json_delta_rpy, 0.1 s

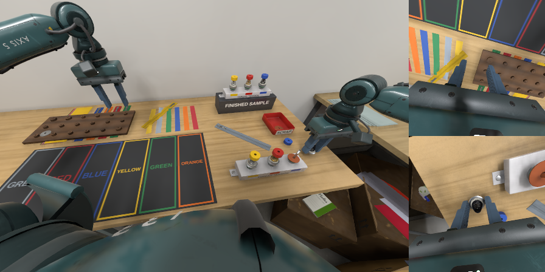R 489 -255 26, -2 1 -100, -40 92 2, 33. L 417 404 142, 1 -1 -100, -42 91 -1, 43. Base. Head 15 45. Camera 108 21 383, 68 18 -71, 26 -97 0

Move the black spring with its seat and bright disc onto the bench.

{"right": {"position": {"x": 0.1, "y": 0.0, "z": -3.9}, "rotation": {"roll": -0.3, "pitch": -0.3, "yaw": 0.0}, "grip": 0.00}}
